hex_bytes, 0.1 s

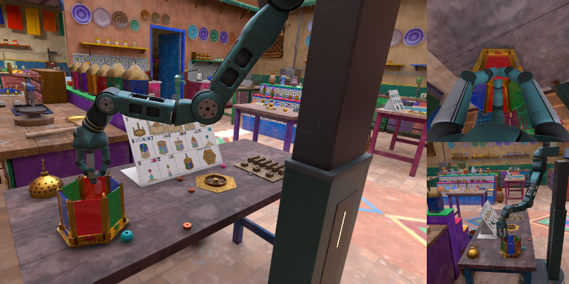R -339 341 698, 2 100 -6, 98 -3 -21, 1, tips 0 -8 151, 6 4 152, -10 6 153. Base. Camera 466, 2 29 96, 100 -6 0

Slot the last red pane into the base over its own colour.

800800800800800800E9C8007E080A82981B8187D781B818800800800
